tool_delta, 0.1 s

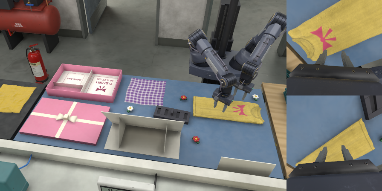R 465 1116 1075, 1 100 5, -77 -2 64, 48. L 610 1115 1178, 0 100 5, -77 -3 64, 48. Base. Camera 1213, 0 69 73, 100 0 0

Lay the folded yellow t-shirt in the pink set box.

R490486502500502486502 L501516504501502485503 B500500500
